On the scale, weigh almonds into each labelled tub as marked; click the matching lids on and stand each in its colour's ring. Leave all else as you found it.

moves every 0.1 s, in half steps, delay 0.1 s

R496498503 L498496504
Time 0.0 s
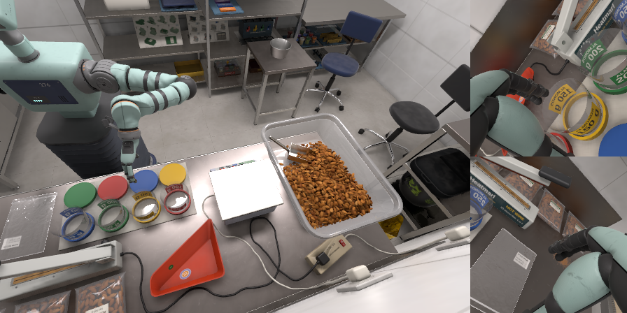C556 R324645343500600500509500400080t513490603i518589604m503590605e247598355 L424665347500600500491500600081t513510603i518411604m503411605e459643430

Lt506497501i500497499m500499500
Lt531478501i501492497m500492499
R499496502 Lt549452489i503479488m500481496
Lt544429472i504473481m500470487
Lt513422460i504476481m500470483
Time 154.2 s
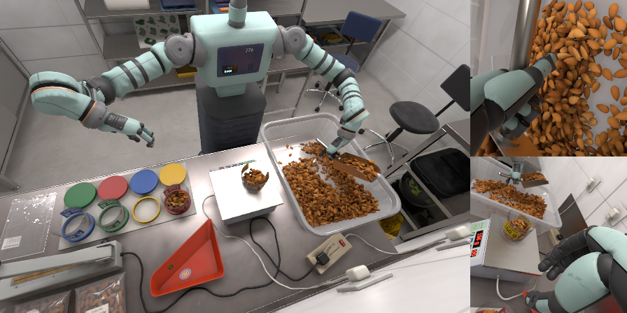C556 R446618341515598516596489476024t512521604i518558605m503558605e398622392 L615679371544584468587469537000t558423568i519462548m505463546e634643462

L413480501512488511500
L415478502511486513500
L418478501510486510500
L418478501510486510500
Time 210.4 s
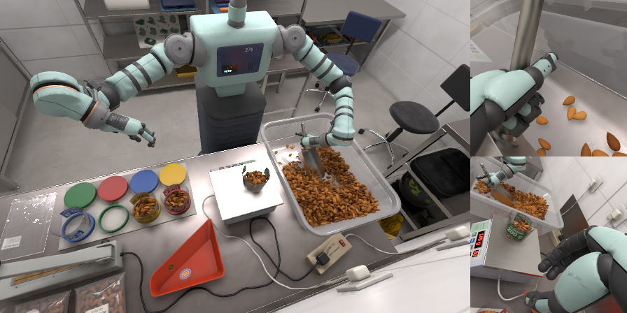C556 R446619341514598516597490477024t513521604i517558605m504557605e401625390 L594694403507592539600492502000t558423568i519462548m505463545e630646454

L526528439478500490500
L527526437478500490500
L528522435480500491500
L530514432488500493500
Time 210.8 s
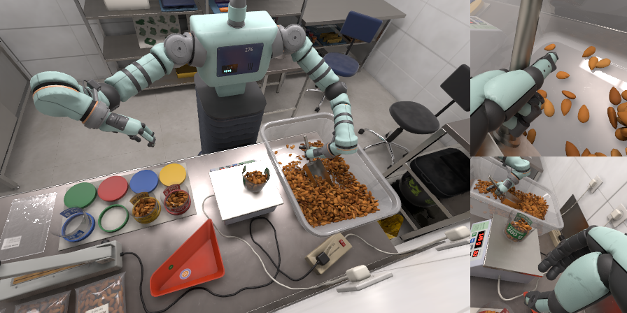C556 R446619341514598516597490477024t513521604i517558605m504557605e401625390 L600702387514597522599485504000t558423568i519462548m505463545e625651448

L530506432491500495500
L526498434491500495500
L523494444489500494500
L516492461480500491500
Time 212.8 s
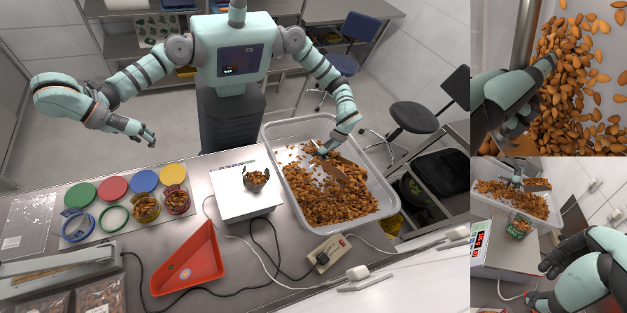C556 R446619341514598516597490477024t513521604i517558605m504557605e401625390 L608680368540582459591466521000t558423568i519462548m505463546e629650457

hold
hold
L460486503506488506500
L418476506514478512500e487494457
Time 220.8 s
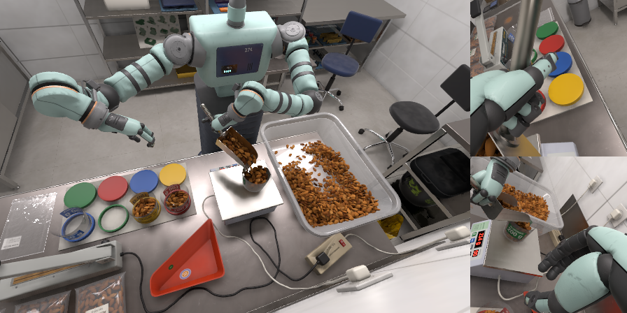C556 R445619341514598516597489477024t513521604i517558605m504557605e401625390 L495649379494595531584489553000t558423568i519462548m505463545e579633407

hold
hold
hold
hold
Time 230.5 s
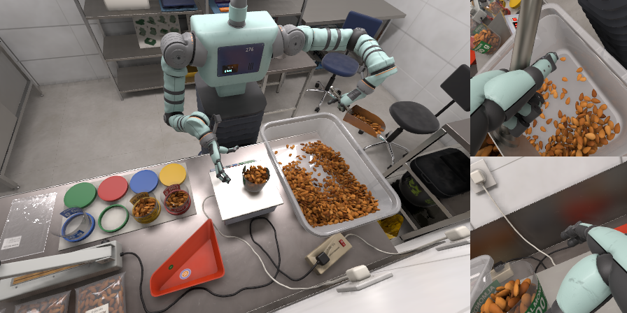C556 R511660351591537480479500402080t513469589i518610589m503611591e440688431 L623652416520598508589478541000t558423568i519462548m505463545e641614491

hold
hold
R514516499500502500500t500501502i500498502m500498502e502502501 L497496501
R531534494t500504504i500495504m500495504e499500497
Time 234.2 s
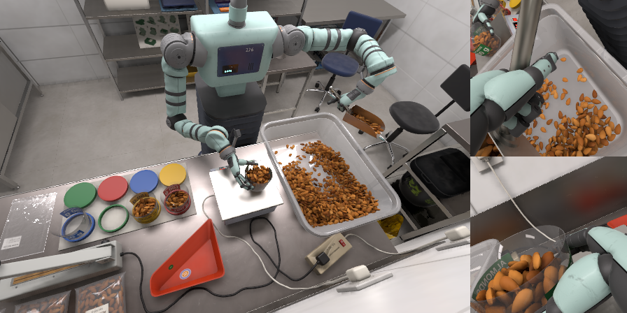C556 R529673347591537479478500403080t513488602i517588604m504585605e445687425 L623652416520598508589478541000t558423568i519462548m505463545e642614491

R497492501
R497470501
R499444502
R501432503t501513503i500489503m500491500e513490466
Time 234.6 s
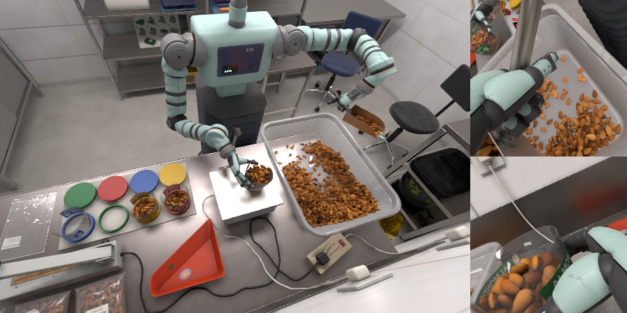C556 R529671346591537479478500403080t512488602i518587604m503585605e445687424 L623652416520598508589478541000t558423568i519462548m505463545e642614491

R506434506e510486460
R524452510499500502500e519488465
R546472516e529488468
R567486520497500501500e528484460
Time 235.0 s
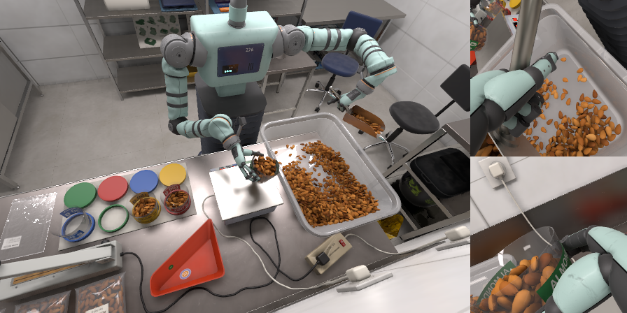C556 R533658348590538479478500403080t512487602i518587605m503584605e449685417 L623652416520598508589478541000t558423568i519462548m505463545e642614491

R578496524496500503500e525478452
R581500527496500503500e530472448
R581498527496500503500e535468448
R579498526e547470459
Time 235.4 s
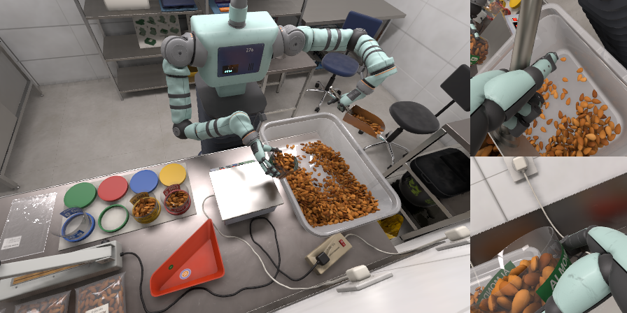C556 R549657352590539478477497403080t512487602i518587605m503584605e455680407 L623652416520598508589478541000t558423568i519462548m505463545e642614491

R579500526496498503500e561480483
R579500526496498503500e571486499
R577498525496500503500e572484505
R569498523494500506500e563482504
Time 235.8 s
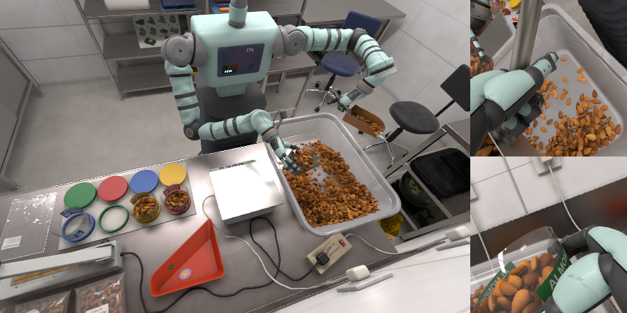C556 R570658358589540477477494403080t512487602i518587605m503584605e468675403 L623652416520598508589478541000t558423568i519462548m505463545e641614491

R555496520490500510500e552480501
R535494514485500515500e535480494
R519492510481498519500e520476479
R508492506477498522500e510474469
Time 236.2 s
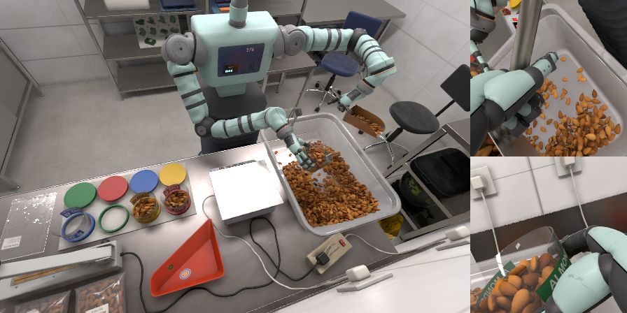C556 R580659361585545473478485404080t512487602i518587605m503584605e480671403 L623652416520598508589478541000t558423568i519462548m505463545e642614491

R502492505473500524500e507476474
R499492506473500524500e507482483
R499492506473498524500e508484486
R499492506473500524500e509484487
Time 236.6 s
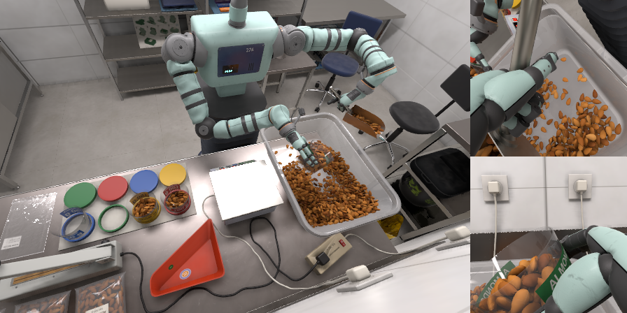C556 R582658362575555463484460410080t512487602i518587605m503584605e481666398 L623652416520598508589478541000t558423568i519462548m505463545e642614491

R500494504475500525500
R502494505475500525500
R500492504472500526500
R501492507473500524500
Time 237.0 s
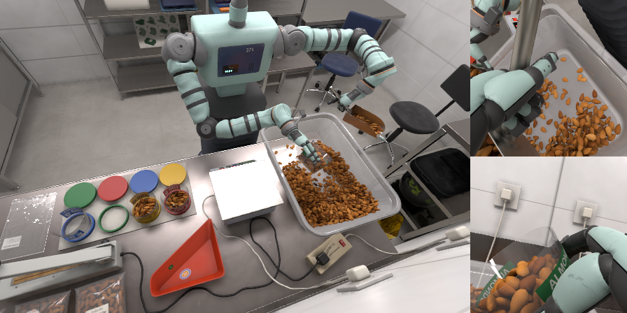C556 R582658362564560451494441420080t513487602i518587605m503584605e483663395 L623652416520598508589478541000t558423568i519462548m505463545e641614491

R499494506473500524500
R499494506476500524500e508480486
R500494504477500522500
R502494505478500520500
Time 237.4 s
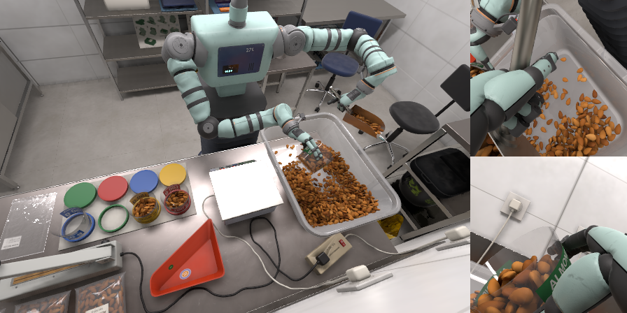C556 R583657363552560439506426433080t513487602i518587605m503584605e484660393 L623652416520598508589478541000t558423568i519462548m505463545e641614491

R499496506481500519500
R499494506482498517500
R500494504483498516500
R500496504485500515500
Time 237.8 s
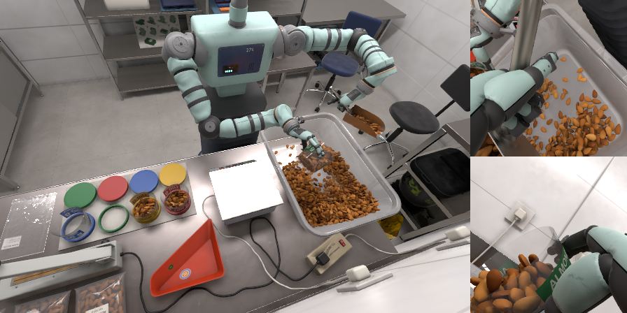C556 R583657363544557431518419445080t513487602i518587605m503583605e486657391 L623652416520598508589478541000t558423568i519462548m505463545e642614491

R500496504486500513500
R498496504486500513500
R498496504487500511500
R497496505488500510500e507486495
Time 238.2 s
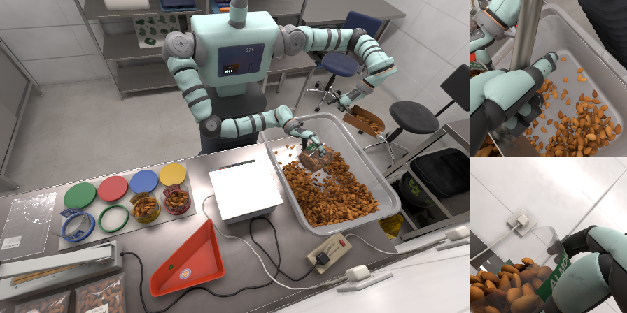C556 R583657363538554425527416454080t514487602i518587605m503583605e486656390 L623652416520598508589478541000t558423568i519462548m505463545e641614491

R497496505488500510500
R498496504490500510500
R499496502490500510500
R498496504
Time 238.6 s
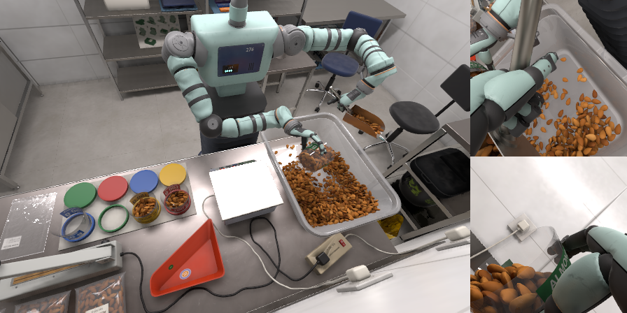C556 R584657363534550420533414461080t514487602i518587605m503583605e487653389 L623652416520598508589478541000t558423568i519462548m505463545e641614491

hold
hold
hold
hold
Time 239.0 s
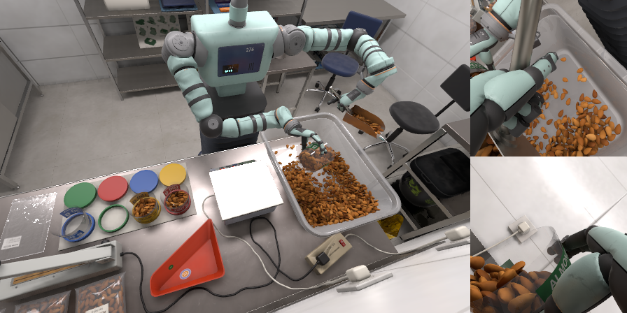C556 R584657364534549420535414462080t514487602i518587605m503583605e487653389 L623652416520598508589478541000t558423568i519462548m505463545e641614491

hold
hold
hold
R496496500510500490500
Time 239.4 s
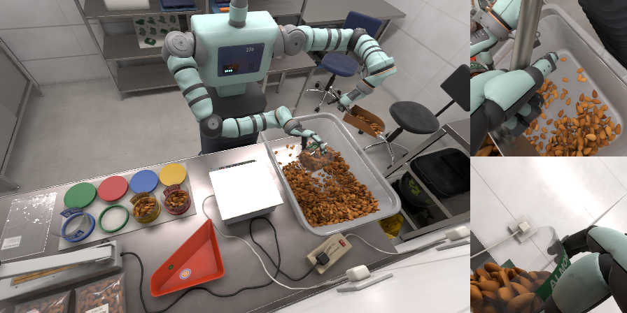C556 R584657364534549420535414462080t514487602i518587605m503583605e487653389 L623652416520598508589478541000t558423568i519462548m505463545e641614491

R494496499520500479500
R494494499525500475500
R492496498528500474500
R492496498528500474500e494512506
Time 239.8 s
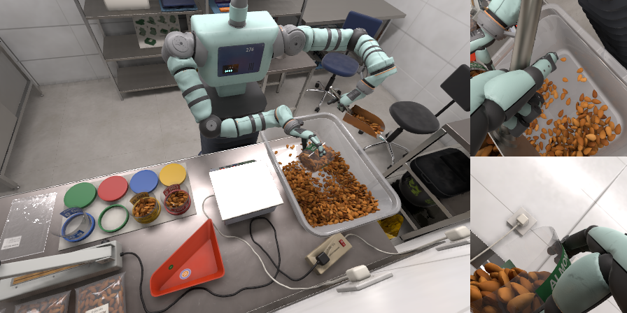C556 R583657363541555428522417449080t514487602i518587605m503583605e486656391 L623652416520598508589478541000t558423568i519462548m505463545e641614491

R492496498526500473500e497510505
R492496498526500473500e495514509
R494496499527500476500e497516510
R494498499527500476500
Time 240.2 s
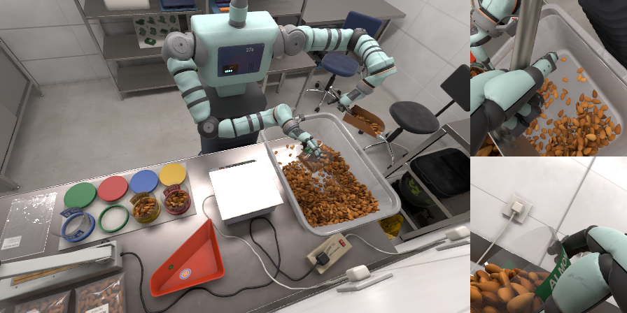C556 R583657363553560440506427432080t514487602i518587605m503583605e485659392 L623652416520598508589478541000t558423568i519462548m505463545e641614491

R492498498526500473500
R493496496526502473500
R493498496525500475500e495510509
R492498498525500475500e492508507
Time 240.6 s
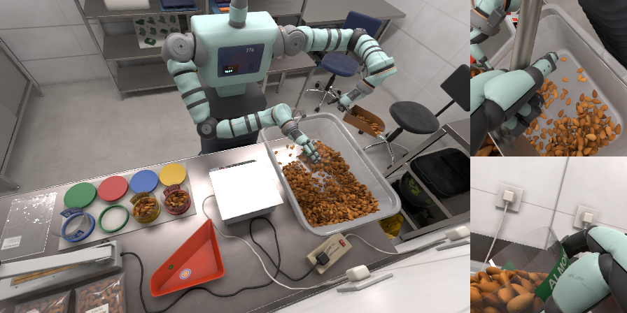C556 R582658362565560452493442419080t513487602i518586605m503583605e483663395 L623652416520598508589478541000t558423568i519462548m505463545e641614491

R492498498526500473500e494510508
R492498498528500474500
R492498498527500476500
R494498499525500475500
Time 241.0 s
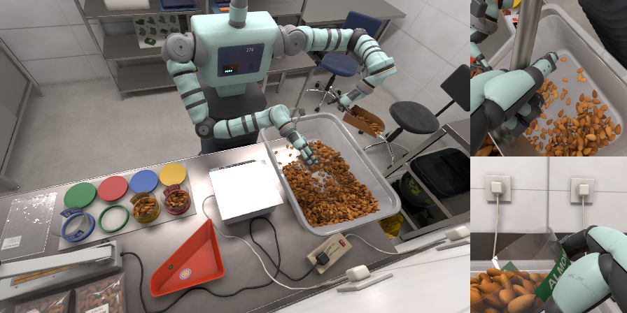C556 R582658361576555464484462409080t513487602i518586605m503584605e481666397 L623652416520598508589478541000t558423568i519462548m505463545e642614491

R494500499526500473500
R494500499526500473500e494510511
R494500499526500473500
R494500499527500476500
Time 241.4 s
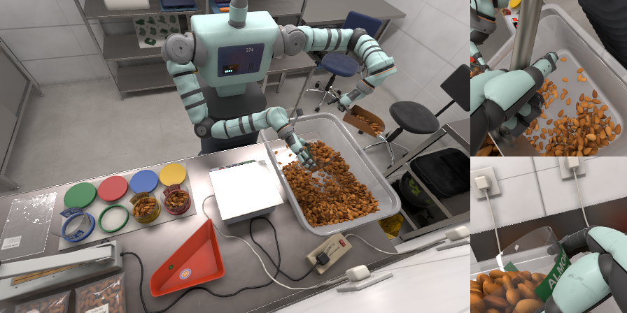C556 R582659361585546473479482404080t513487602i518586605m503584605e480669400 L623652416520598508589478541000t558423568i519462548m505463545e641614491

R496500500527500476500
R496502500528502474500e496512512
R495502502526502473500
R495502502525500475500
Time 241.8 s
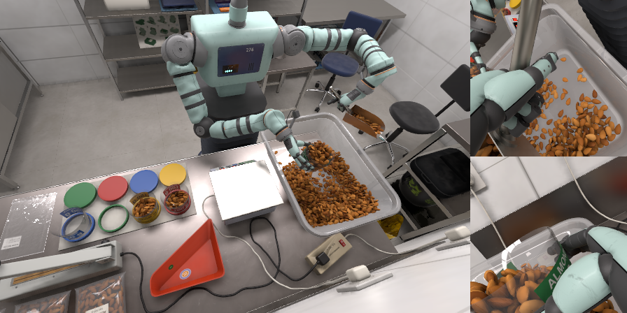C556 R581660361593532482478510403080t512487602i518587605m503584605e479672403 L623652416520598508589478541000t558423568i519462548m505463545e642614491

R497500501526500473500
R496502500528500474500e496508512
R491502500524500476500e488504498
R469498495e469504490
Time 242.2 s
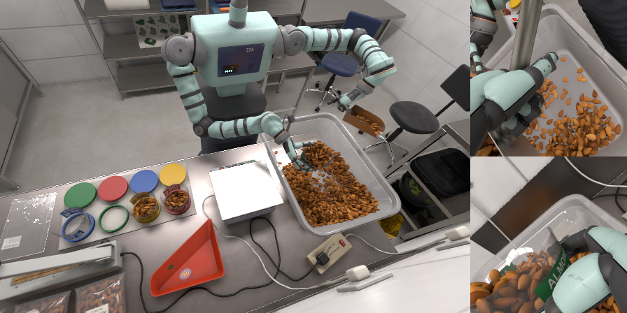C556 R581660361598516487482533407080t512487602i518587605m503584605e477675406 L623652416520598508589478541000t558423568i519462548m505463545e642614491

R443494488500500500500e452508488
R424492482491500509500e440508484
R416492480486500513500e432504482
R414490479485500515500
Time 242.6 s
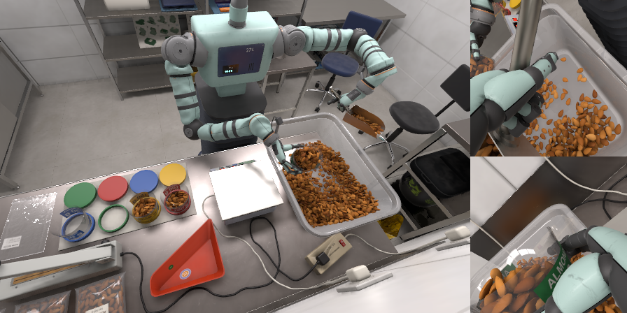C556 R569660358598517486481532407080t512487602i518587605m503584605e467676404 L623652416520598508589478541000t558423568i519462548m505463545e642614491

R414490479484500514500
R414492479484500514500
R414492479484500514500
R414490479485500515500
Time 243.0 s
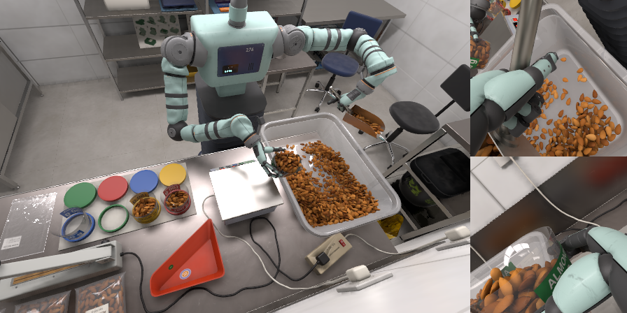C556 R552659353596525484479520404080t512487602i518587605m503584605e451676401 L623652416520598508589478541000t558423568i519462548m505463545e641614491

R413492481485500515500e422480490
R416492480484500514500e419474491
R424498482486500513500e426474499
R443514488490500510500e445484509
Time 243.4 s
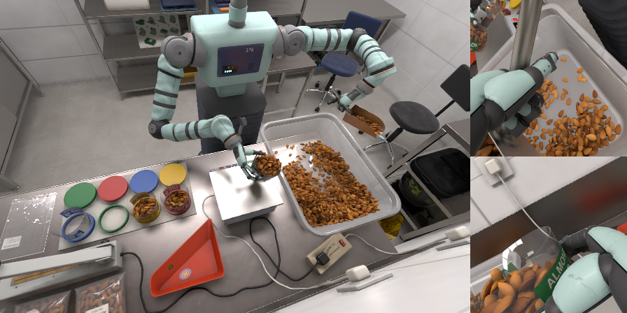C556 R532658348592534480477505403080t512487602i518587605m503584605e434672400 L623652416520598508589478541000t558423568i519462548m505463545e642614491

R465534493493500505500e466498518
R483548498496500503500e483510523
R493552501e494516524
R497544501e499514520
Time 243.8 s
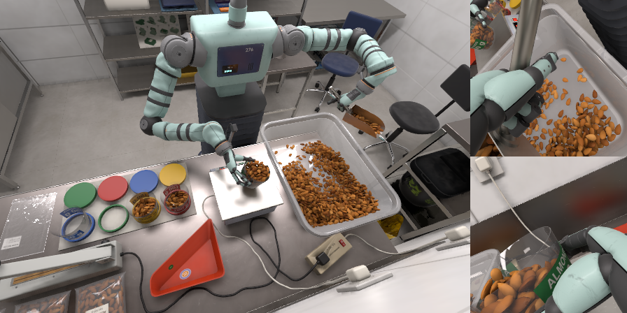C556 R525666346590537479478500403080t512487602i518587605m503584605e425671403 L623652416520598508589478541000t558423568i519462548m505463545e642614491

R499528502e502508513
R498512504e502504505
hold
R497500501
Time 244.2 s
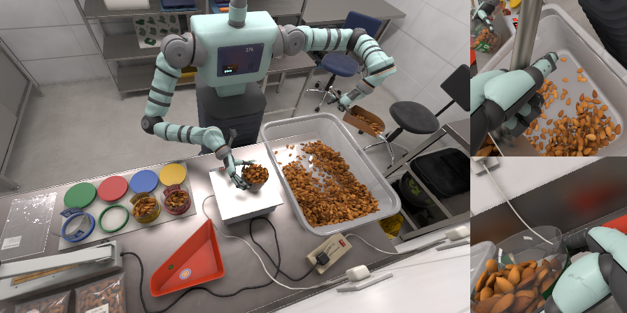C556 R525673346590537479478500403080t514487602i518587605m503584605e424673407 L623652416520598508589478541000t558423568i519462548m505463545e641614491

hold
hold
hold
R499498502t499513503m500494500
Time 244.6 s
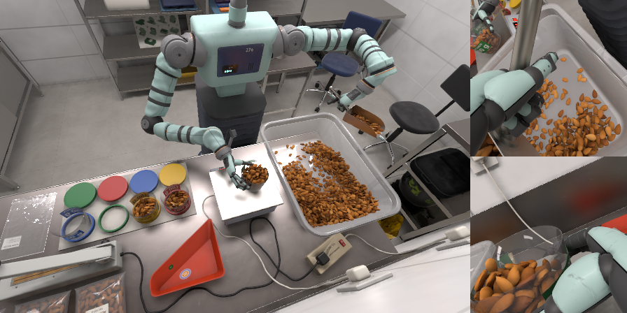C556 R525673346590537479478500403080t514487602i518587605m503583605e424674407 L623652416520598508589478541000t558423568i519462548m505463545e642614491

Rt498503501i500501499m500504498
Rt500491496i500512494m500514495
Rt500486491i500520488m500523489
Rt501484489m500520490
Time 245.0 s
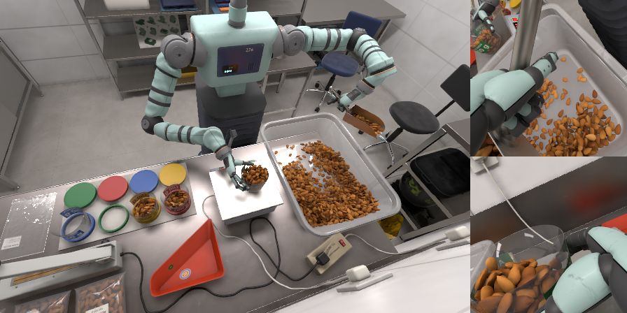C556 R525673346590537479478500403080t513484601i518592602m503591602e425674407 L623652416520598508589478541000t558423568i519462548m505463545e642614491

Rt500490492i500512491
hold
Rm500502499
R489494503m500501499
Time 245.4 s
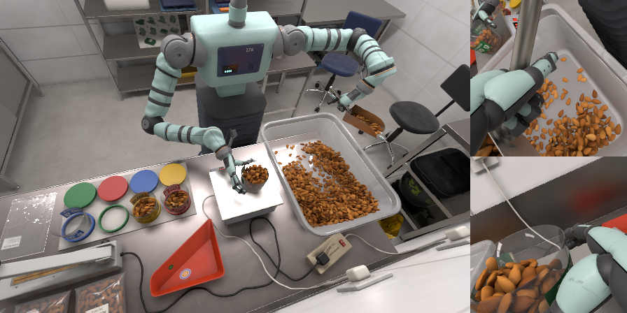C556 R525673346590537479478500403080t513471592i518607592m503607594e425674407 L623652416520598508589478541000t558423568i519462548m505463545e641614491

R467484507
R446474512
R438470514
R442458515e444464504
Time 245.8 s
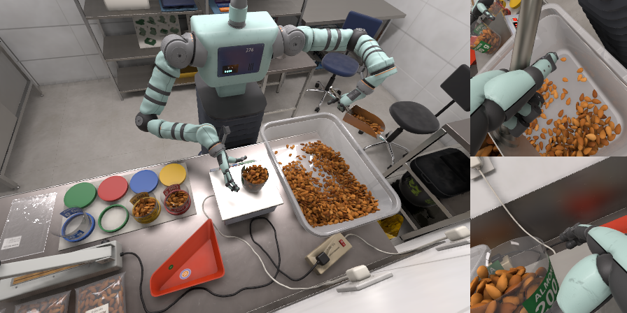C556 R517670348590537479477500403080t513471592i518608592m503608593e419671408 L623652416520598508589478541000t558423568i519462548m505463545e642614491

R456432510e456454485
R470416505499498502500e469450470
R483424502494494508500e475446462
R489444499489492517500
